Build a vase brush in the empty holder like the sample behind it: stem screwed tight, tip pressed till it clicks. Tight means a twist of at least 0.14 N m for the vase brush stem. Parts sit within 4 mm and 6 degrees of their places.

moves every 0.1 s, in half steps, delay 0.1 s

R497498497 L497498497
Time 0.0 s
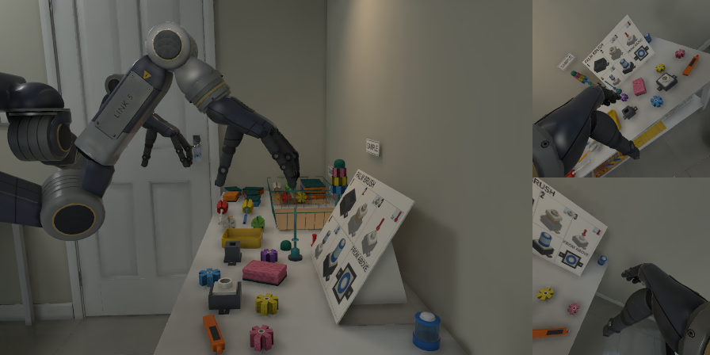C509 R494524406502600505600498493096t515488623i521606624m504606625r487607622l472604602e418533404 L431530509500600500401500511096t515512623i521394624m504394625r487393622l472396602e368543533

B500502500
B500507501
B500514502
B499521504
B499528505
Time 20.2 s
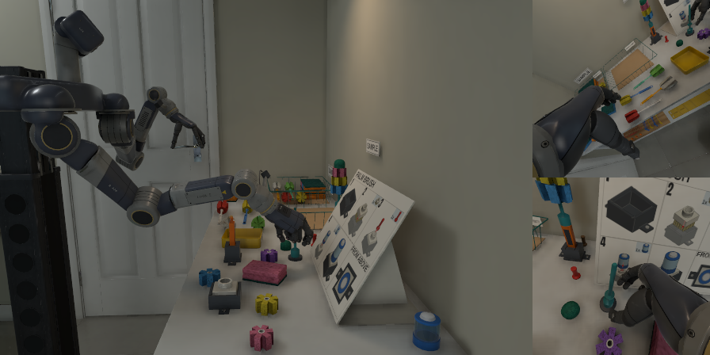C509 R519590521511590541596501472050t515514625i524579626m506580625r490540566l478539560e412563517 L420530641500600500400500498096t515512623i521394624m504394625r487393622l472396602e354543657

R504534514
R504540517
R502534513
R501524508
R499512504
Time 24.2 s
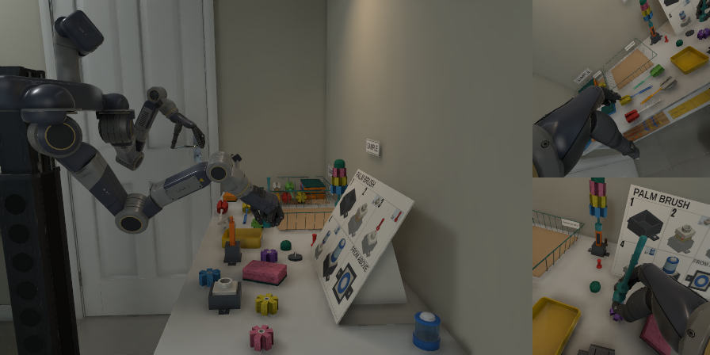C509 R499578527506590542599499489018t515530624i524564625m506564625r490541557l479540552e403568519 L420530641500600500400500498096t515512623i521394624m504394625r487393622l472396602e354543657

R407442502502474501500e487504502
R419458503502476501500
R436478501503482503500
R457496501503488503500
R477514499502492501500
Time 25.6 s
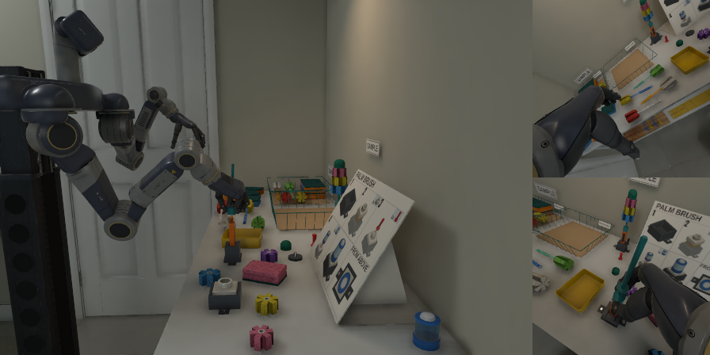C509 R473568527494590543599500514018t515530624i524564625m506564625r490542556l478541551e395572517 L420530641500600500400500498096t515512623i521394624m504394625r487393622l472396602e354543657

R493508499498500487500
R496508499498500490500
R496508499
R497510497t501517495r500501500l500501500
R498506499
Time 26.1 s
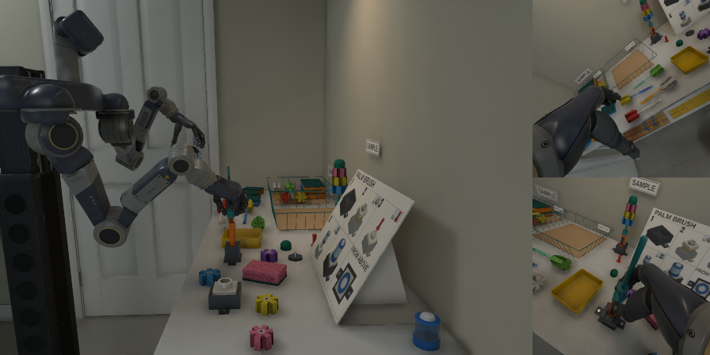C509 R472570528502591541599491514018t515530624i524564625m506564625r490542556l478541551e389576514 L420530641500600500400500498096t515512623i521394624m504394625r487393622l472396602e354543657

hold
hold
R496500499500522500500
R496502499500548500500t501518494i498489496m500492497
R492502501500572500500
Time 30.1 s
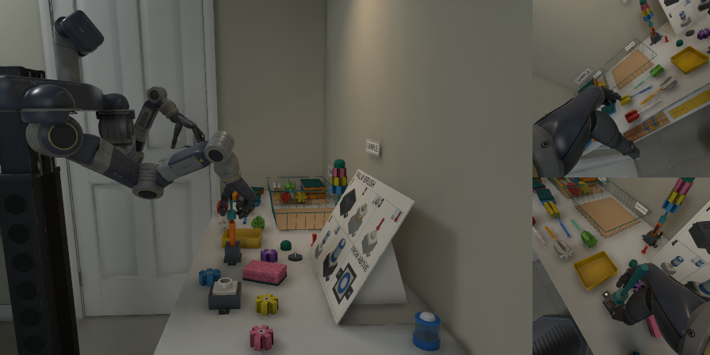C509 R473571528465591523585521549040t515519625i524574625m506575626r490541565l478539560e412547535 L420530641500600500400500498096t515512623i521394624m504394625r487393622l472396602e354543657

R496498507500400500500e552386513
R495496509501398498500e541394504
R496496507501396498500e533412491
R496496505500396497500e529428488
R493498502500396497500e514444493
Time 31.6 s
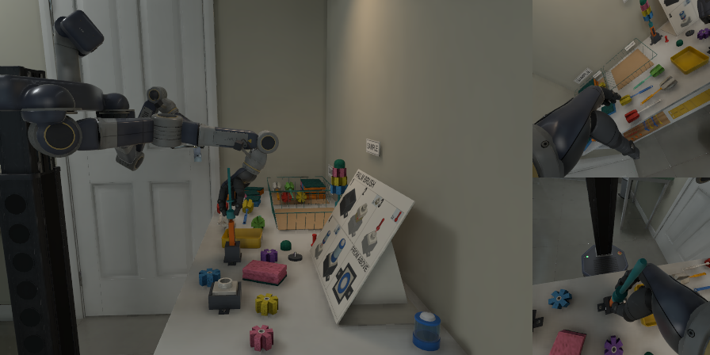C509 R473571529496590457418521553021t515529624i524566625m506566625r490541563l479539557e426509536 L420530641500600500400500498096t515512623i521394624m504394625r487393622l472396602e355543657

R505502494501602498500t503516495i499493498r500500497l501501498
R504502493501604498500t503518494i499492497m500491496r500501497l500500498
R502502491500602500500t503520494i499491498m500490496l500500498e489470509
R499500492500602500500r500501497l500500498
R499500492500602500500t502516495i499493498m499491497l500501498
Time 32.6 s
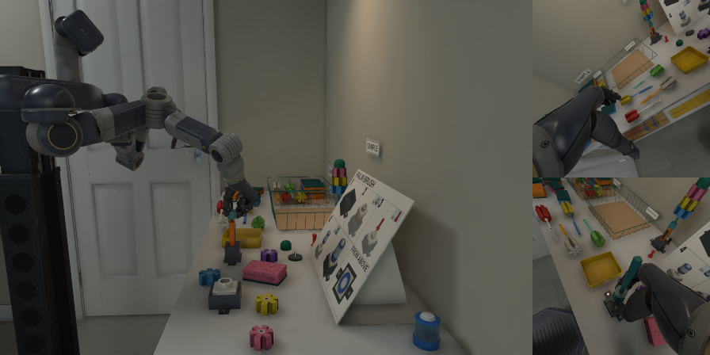C509 R473571528463590523583521552020t514530624i523565625m506566625r490542556l478541551e416495544 L420530641500600500400500498096t515512623i521394624m504394625r487393622l472396602e354543657

R490504494497602500500e400550562
R490504497499600502500e391540555
R491502498500572500500e420522532
R496502499500530500500
Rt505519494m500489496r499501499
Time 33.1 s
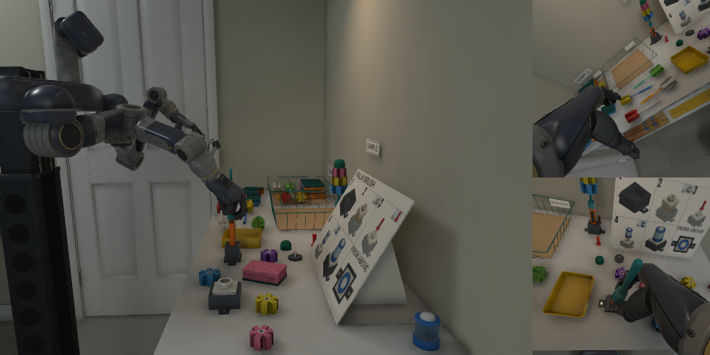C509 R473571527496590543592520467020t513530624i523565625m506566625r490542556l478542551e391502558 L420530641500600499400500498096t515512623i521394624m504394625r487393622l472396602e355543657

hold
hold
hold
R497500503499496502500t502515496i499493499m500492498
R499500502499490502500t501505499i500498499m500497499
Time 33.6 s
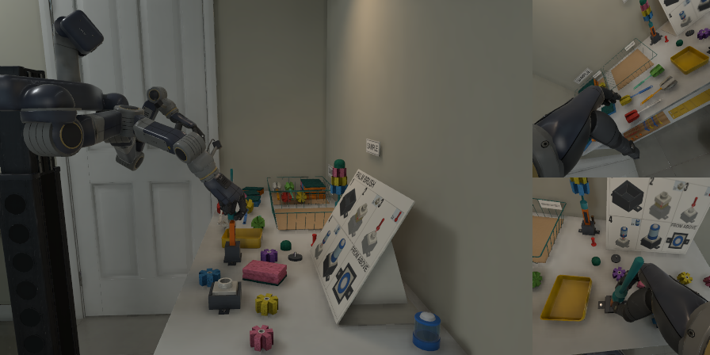C509 R473571527497590543591520464020t515530624i523565625m506566625r490543556l478542551e390503558 L420530641500600500400500498096t515512623i521394624m504394625r487393622l472396602e355543657

R500502500502474501500t500499500i500501500m500501500
R500502500502458501500t500498500i500502500m500502500
R503500500502450501500t500497500i500503500m500504500e554502480
R504500501501450498500t499497500i500504500m500505500
R502498501501468498500t500492500i500507500m500507500r500498504l500499504
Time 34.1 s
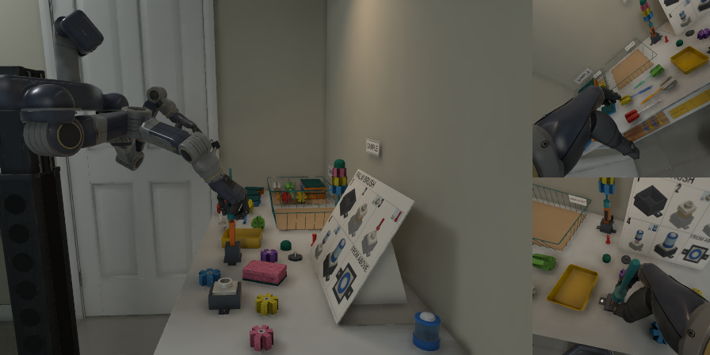C509 R473571528484590540597521492025t515527624i524568625m506568625r490543556l478542551e398504555 L420530641500600500400500498096t515512623i521394624m504394625r487393622l472396602e355543657

Ri500505500m500505500r500499504l500499503
Rt500495500r500498507l501498506
R497498497r500500504l501499503
Rr500500504l500500503
R500500497r500500502l500500502e499524502
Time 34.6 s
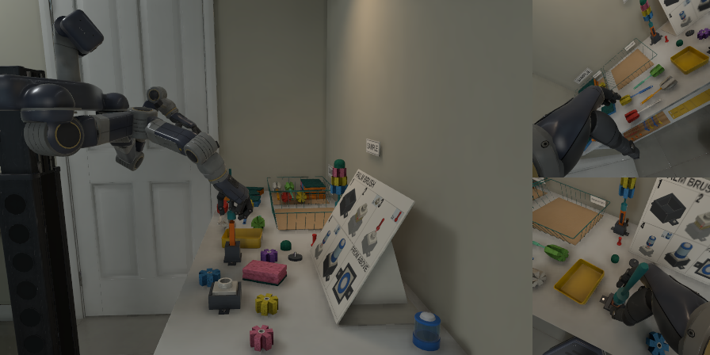C509 R473571528479590537598520505039t515520624i524574625m506574625r490541561l478540556e402504554 L420530641500600500400500498096t515512623i521394624m504394625r487393622l472396602e354543656

Rr500500502e490564505
Re489592501
Rr500500501l501500501e490596494
Rr500499501e492594485
Re494594476
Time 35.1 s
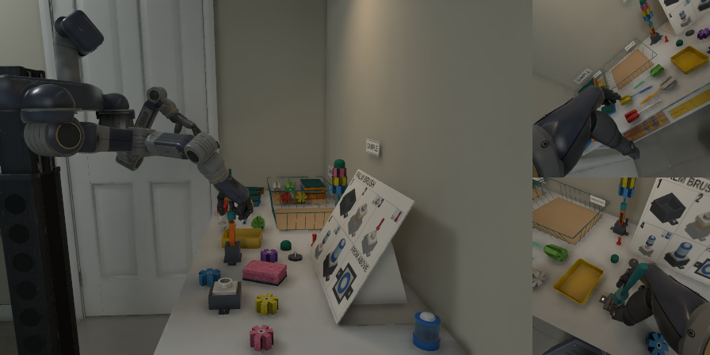C509 R473571528479590537598520505039t515519624i524574625m506574625r490541565l478539558e400521554 L420530641500600499400500498096t515512623i521394624m504394625r487393622l472396602e355543657

R498500496r500499501e496590471
Re500584463
Re499580457
Re502574452
Re503568447
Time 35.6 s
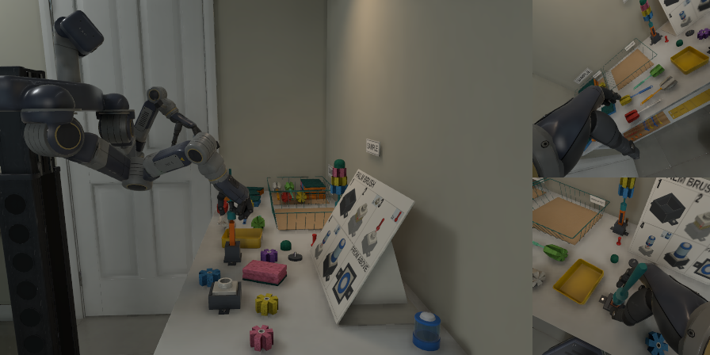C509 R473571528479590537598520505039t515519624i524574625m506574625r490540566l479540559e399546545 L420530641500600500400500498096t515512623i521394624m504394625r487393622l472396602e355543657

Re504562443
Re505556441
Re506550440
R500498497e509544440
Re509538440
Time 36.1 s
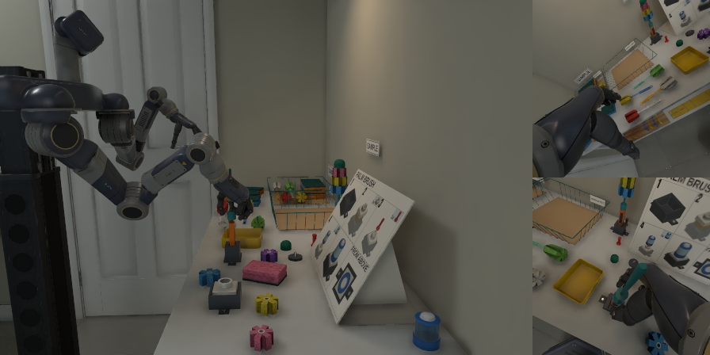C509 R473571528479590537598521505039t515519624i524574625m506574625r490540566l479540559e400563529 L420530641500600500400500498096t515512623i521394624m504394625r487393622l472396602e355543657

Re508532441
Re508528441
Re508524441
Re508518444
Re510514445
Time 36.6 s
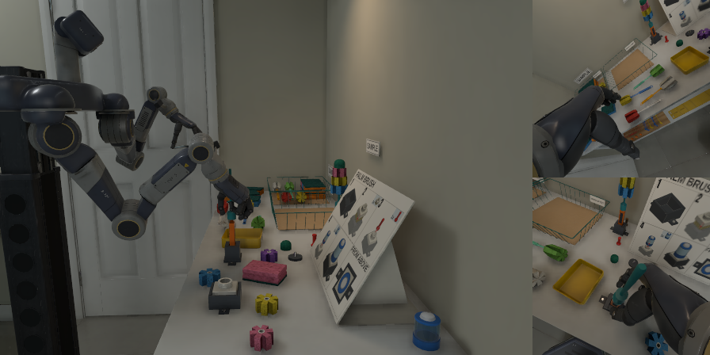C509 R473571528479590537598521505039t515519624i524574625m506574625r490540566l479540559e402572513 L420530641500600500400500498096t515512623i521394624m504394625r487393622l472396602e355543657

Re510512445
Re510510448
Re510506448
Re510504451
hold
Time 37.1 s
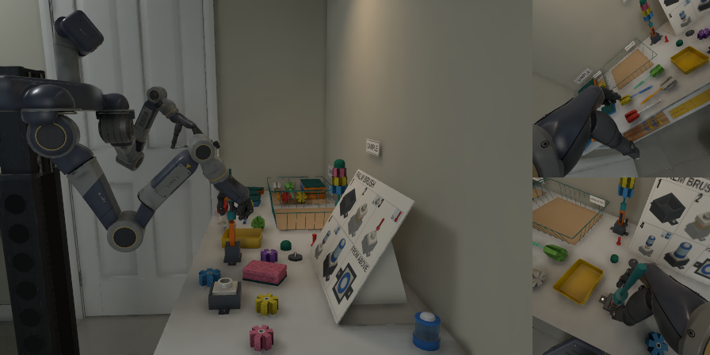C509 R473572528479590537598521505039t515519624i524574625m506574625r490540566l479540559e405575498 L420530641500600500400500498096t515512623i521394624m504394625r487393622l472396602e355543657

hold
Re501498493
hold
hold
R498500499500498500500
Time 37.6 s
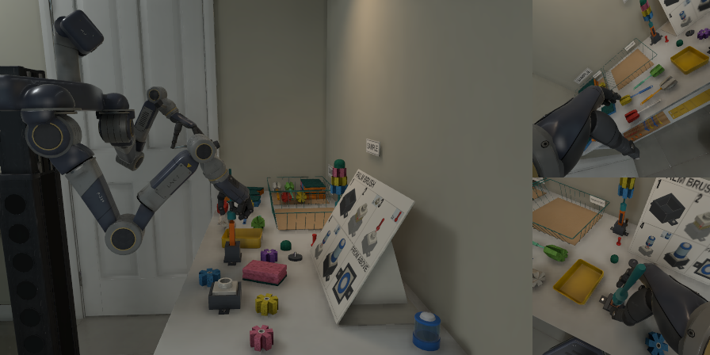C509 R473571528479590538598521506039t515519624i524574625m506574625r490540566l479540559e405575493 L420530641500600499400500498096t515512623i521394624m504394625r487393622l472396602e355543657

R498500499500492500500
R498498499500474500500
R500498500500452500500
R503498503500424500500
R502498504500402500500
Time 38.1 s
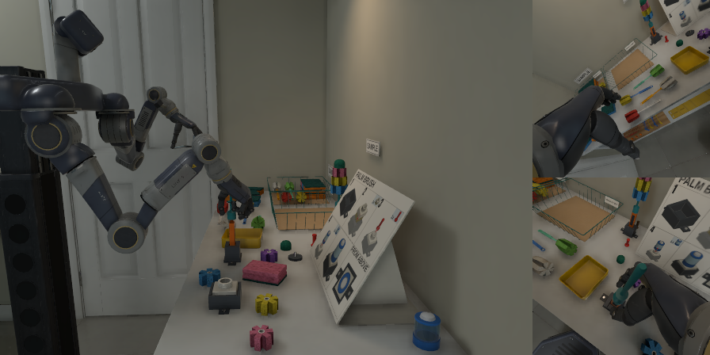C509 R473571528473590534596521520039t515519624i524574625m506574625r490540566l479540559e408573492 L420530641500600500400500498096t515512623i521394624m504394625r487393622l472396602e355543657

R502498504501394498500
R500498506501392498500
R498496506501392498500e568434481
R495496506501394498500e569422459
R495500503501398498500e565410458
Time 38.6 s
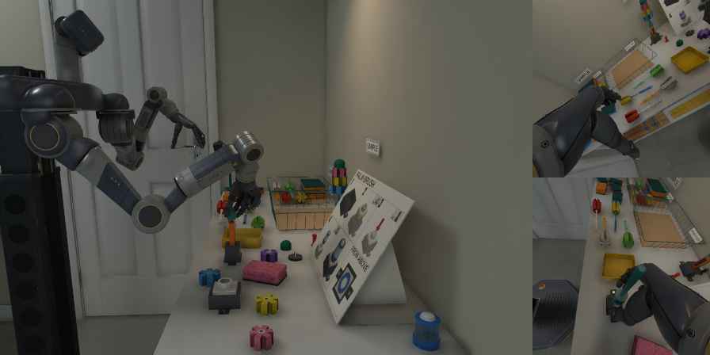C509 R473571529457590498539521590039t515519624i524574625m506574625r490540566l479540559e427558489 L420530641500600500400500498096t515512623i521394624m504394625r487393622l472396602e354543657

R496502502501402498500e559400474
R493500502501408498500e550400493
R493498502500414500500e539402512
R493498502500414500500e528404523
R492500501503414500500e521412531
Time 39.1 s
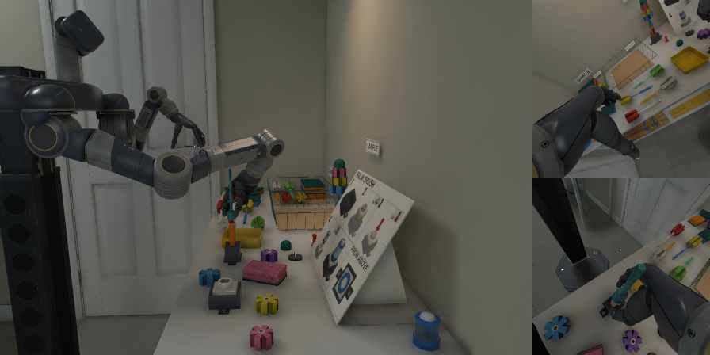C509 R473571528477590463450521584039t515519624i524574625m506574625r490540566l479540559e441532484 L420530641500600500400500498096t515512623i521394624m504394625r487393622l472396602e354543657

R490500499503414500500e513424532
R490500497500408500500e507436535
R490500497500398500500e501452524
R490498497500394500500e501446514 Le503500500
R491498495500394500500e498424506
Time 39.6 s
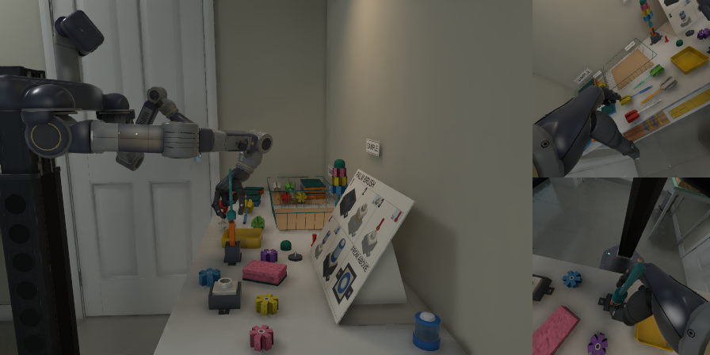C509 R472571529513590459404521516039t515519624i524574625m506574625r490540566l479540559e445512491 L420530641500600500400500498096t515512623i521394624m504394625r487393622l472396602e354543656

R492500491500394500500e495426493
R493500489499396502500e494446476
R495498490499430502500e499488473
R498498496500474500500e504526480
Re504544485
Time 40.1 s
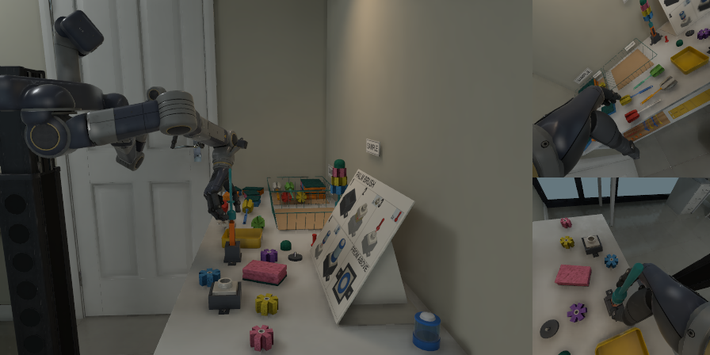C509 R472571528542590490436521426039t515519624i524574625m506574625r490540566l479540559e444498488 L420530641500600499400500498096t515512623i521394624m504394625r487393622l472396602e355543657

R498500499e503548487
R497498497500492500500t500507500i500495500m500494500e502528491
R497498495500468500500t500512500i500489500m500489500e500498487
R497500495500458500500m500489500
R498500496500474500500t500504499i500499500m500499500
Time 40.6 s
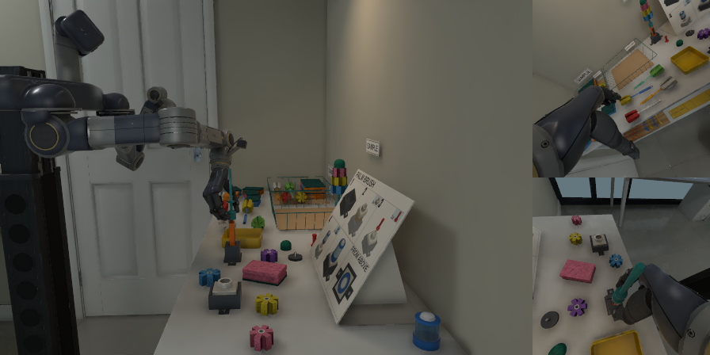C509 R472571528542590495447521418029t515525624i524569625m506569625r490540566l479540559e445505484 L420530641500600499400500498096t515512623i521394624m504394625r487393622l472396602e355543656

R498498499500502500500t501510497i499498499m500497498r500501498l500500498
R499500502500532500500t502518494i499494498m500494497r500500497
R500500503500560500500t502519494i499491497m499491496l501500497
R500500506500586500500i499491498m499489497r500500497e502524538
R500500506501600498500m499488496r500500497l501501498
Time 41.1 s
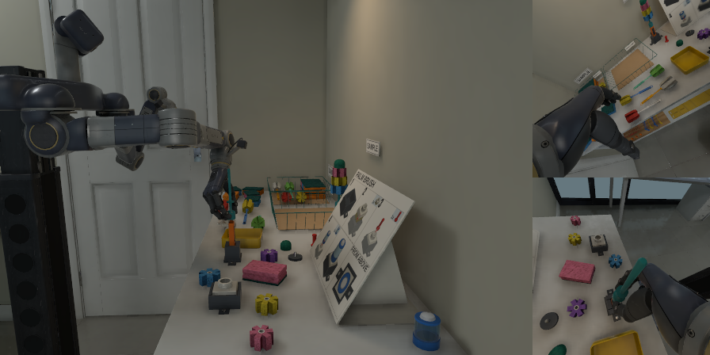C509 R472571528542590493442521421021t514530623i523565625m507568625r490540564l479540557e445507486 L420530641500600500400500498096t515512623i521394624m504394625r487393622l472396602e355543656

R502502504501604498500l500500498e500522528
R506502502500606500500m500489496r500500497l500500498
R507502501500606500500
R506502500501606498500r500501497l500501498e500516479
R507502498501606498500
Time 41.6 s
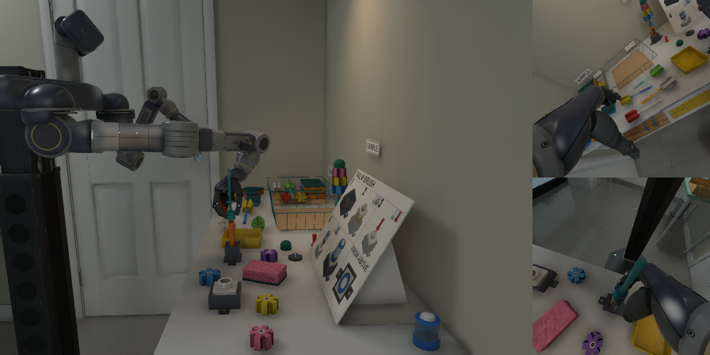C509 R472572529513590459403520514020t514530623i524565625m506567625r490540560l479540554e445514492 L420530641500600500400500498096t515512623i521394624m504394625r487393622l472396602e355543656

R508500494501606498500
R506500492501606498500t504518495r500501498l500501498e496518415
R506502492500606497500e487516400
R505502491500606497500e475516387
R502500488501608498500r500502499e466520385
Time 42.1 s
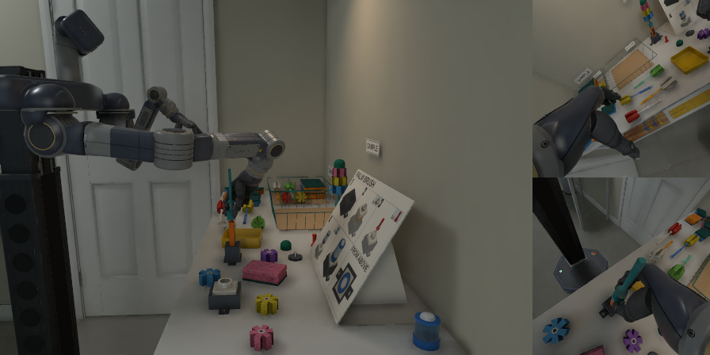C509 R473572529472590467461521590020t514530624i524565625m506567625r490541557l478542551e443518473 L420530641500600500400500498096t515512623i521394624m504394625r487393622l472396602e355543656

R500502487500608500500e455516389
R499502489500606500500e447506395
R496500489500604497500e447494408
R496500489500598497500e451480425
R494500492501588498500e461466444
